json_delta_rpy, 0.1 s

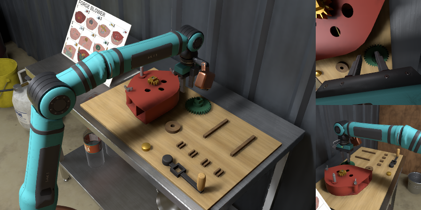R 776 49 104, 0 0 -100, 98 18 0, 38. Base. Camera 47 -880 959, 42 66 -63, 84 -54 0

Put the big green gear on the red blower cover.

{"arm": {"position": {"x": 7.2, "y": -9.1, "z": -4.8}}}
